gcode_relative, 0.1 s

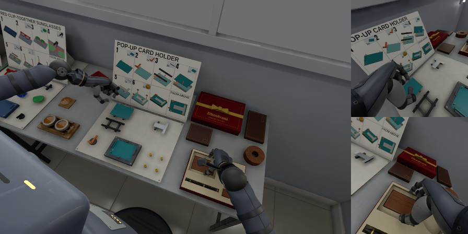R 461 -188 48, -4 27 -96, 99 11 -1, 44, tips 16 6 124, 15 84 126, 6 45 63, -10 43 56, -22 42 51. L 501 301 140, -14 -41 -90, -94 34 0, 9, tips 17 -30 107, 17 -64 108, 7 -43 74, -10 -40 66, -22 -39 59. Base. Camera 134 -165 785, 53 22 -82, 44 -90 4

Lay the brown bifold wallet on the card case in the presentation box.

T1 G91 G1 X-0.1 Y0.0 Z0.6 A0.0 B0.0 C0.0 S42.1
T1 M100 (middle) 0.0 0.3 1.9
T1 M100 (ring) 0.0 -0.3 2.8
T1 M100 (little) 0.5 -0.6 1.7
T2 G91 G1 X0.0 Y0.0 Z0.0 A0.0 B0.0 C0.0 S8.9
